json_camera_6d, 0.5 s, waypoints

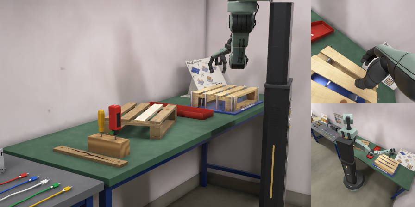R 420 -223 3008, 1 98 21, -82 -11 56, 66, tips 19 13 149, 31 99 150, 8 99 150, -13 48 80. Base. Camera 1496, 0 -98 -21
{"arm": {"position": [0.420, -0.223, 3.008], "rotation": [-0.571, 0.177, -0.802, -0.821, -0.114, 0.559], "gripper": 0.066, "thumb": [0.019, 0.013, 0.149], "index": [0.031, 0.099, 0.150], "middle": [0.008, 0.099, 0.150], "ring": [-0.013, 0.048, 0.080]}, "base": [0.000, 0.000, 0.000]}

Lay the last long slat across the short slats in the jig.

{"done": true}
